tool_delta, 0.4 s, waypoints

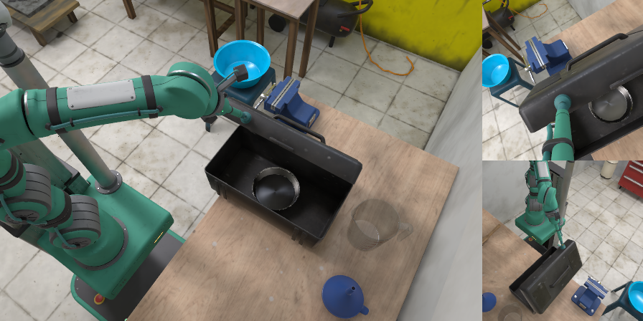R -1 754 561, 36 83 42, 61 13 -78, 0. Camera 1065, -2 87 50, 100 2 0

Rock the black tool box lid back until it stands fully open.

R558480520490478497500
